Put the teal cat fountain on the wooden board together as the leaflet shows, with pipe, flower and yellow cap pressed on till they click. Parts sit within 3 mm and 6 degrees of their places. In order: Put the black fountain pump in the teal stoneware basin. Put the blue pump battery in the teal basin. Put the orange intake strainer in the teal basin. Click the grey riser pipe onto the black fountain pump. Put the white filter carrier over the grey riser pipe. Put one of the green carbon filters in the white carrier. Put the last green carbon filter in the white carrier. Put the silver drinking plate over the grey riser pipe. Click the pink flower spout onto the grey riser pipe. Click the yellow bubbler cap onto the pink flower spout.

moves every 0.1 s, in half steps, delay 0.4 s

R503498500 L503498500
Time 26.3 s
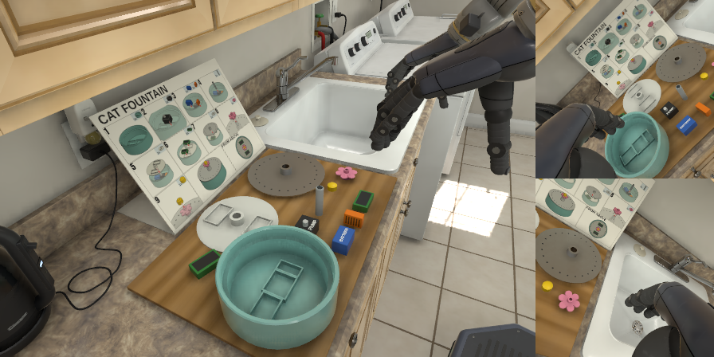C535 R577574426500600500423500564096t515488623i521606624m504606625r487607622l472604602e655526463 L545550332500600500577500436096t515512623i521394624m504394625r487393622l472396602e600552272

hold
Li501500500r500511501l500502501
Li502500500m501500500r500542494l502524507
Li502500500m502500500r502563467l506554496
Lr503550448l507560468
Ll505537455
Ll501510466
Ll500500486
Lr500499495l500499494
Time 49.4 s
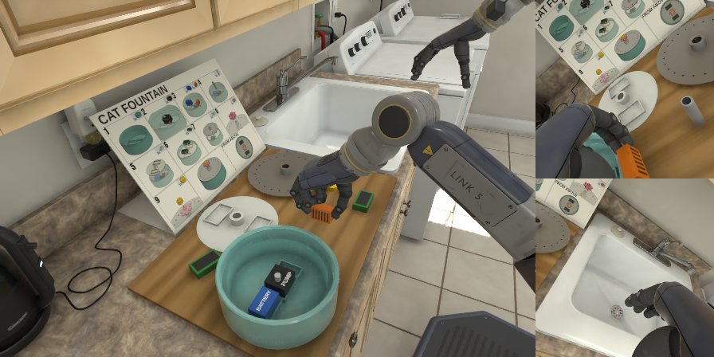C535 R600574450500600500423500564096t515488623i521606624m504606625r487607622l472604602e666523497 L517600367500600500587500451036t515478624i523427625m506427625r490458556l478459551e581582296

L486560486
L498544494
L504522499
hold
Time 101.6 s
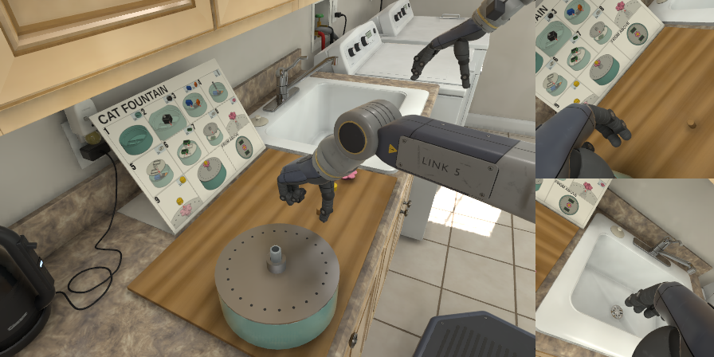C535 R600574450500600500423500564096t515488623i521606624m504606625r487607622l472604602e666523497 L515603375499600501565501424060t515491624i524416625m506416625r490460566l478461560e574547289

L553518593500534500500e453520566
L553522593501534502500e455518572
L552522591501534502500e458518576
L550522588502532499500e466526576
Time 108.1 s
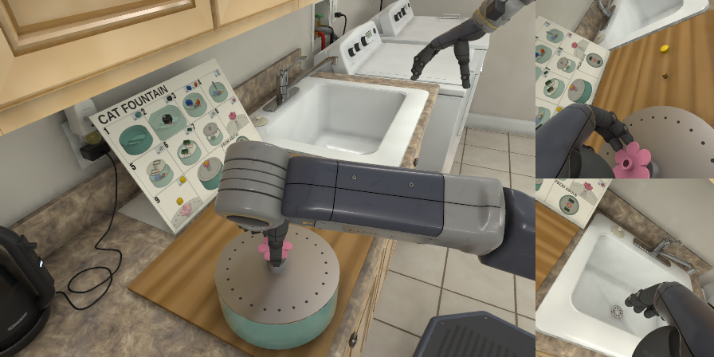C535 R600574450500600500423500564096t515488623i521606624m504606625r487607622l472604602e666523497 L497598344502600502508502400045t515483624i524423626m506423625r490458557l478459552e568554296

Lt500498500i500501500m500501500
Lt500501500i500499500m500499500
Lt500502500i500498500m500498500
Lt500503500i500497500m500497500
hold
Lr500500502l500501502
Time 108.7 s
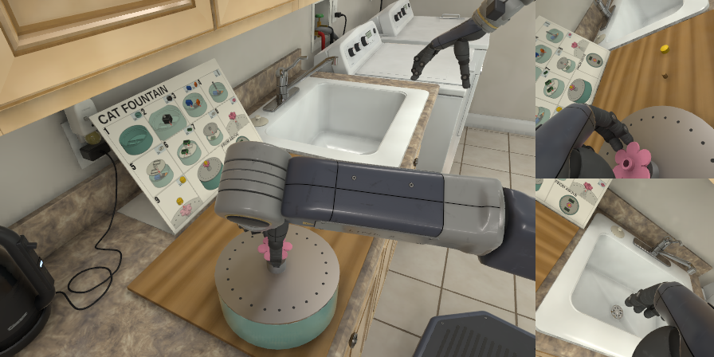C535 R600574450500600500423500564096t515488623i521606624m504606625r487607622l472604602e666523497 L497597344502600502508502400046t515483624i524423626m506423626r490458557l478459552e568554296

Ll500501504
Lr500501506
Ll500500503
Lr500500503
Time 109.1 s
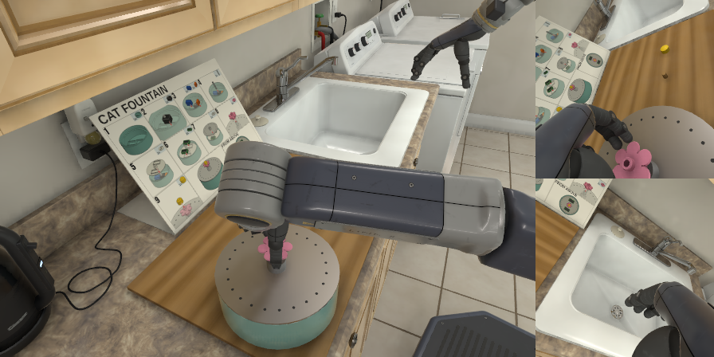C535 R600574450500600500423500564096t515488623i521606624m504606625r487607622l472604602e666523497 L497597344502600502508502400052t515486624i524420626m506420626r490458557l478459552e568554296

Lr500500502l500500502
Lr500500502
hold
L506490501
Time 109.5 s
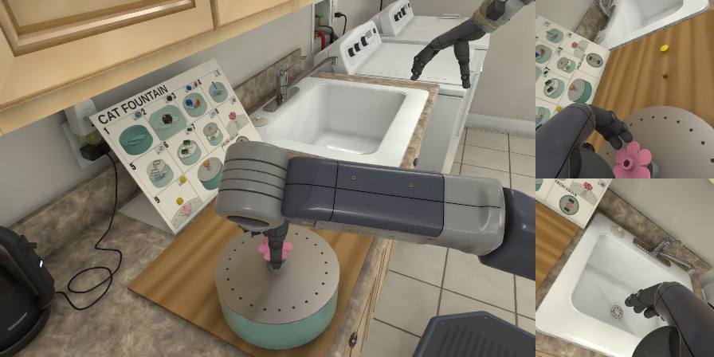C535 R600574450500600500423500564096t515488623i521606624m504606625r487607622l472604602e666523497 L497597344502600502508502400052t515487624i524420626m506419626r490459563l478460557e568554296

L506482501498500501500t500496501i500505500m500505500r500501501l501501501
L504480499497500502500t500488501i500512500m500513500e500480497
L503484498497500502500t500488500i500512500l501501501e499482498
L503492498t500494499i499504499m500503499
L503502500t501481495i499510498m500509497r500499498l500500498
L503506500t500497499i500503499m500503499r500499500l501500500
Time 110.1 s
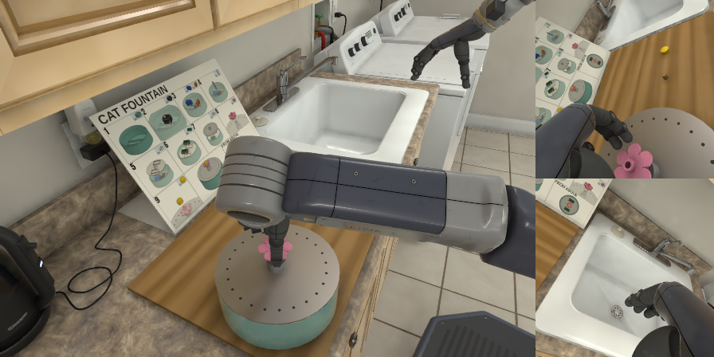C535 R600574450500600500423500564096t515488623i521606624m504606625r487607622l472604602e666523497 L497596344502600501508501400050t515486624i524421626m506421626r490459565l478460559e568553295

L503508500t501490498i499507499m500507499r500500498l500500499
L503510500t499508502i500496501m500497501r500500501l500500501
L504514499m500497501l500500501
L503520498498500501500t499509502i501495501
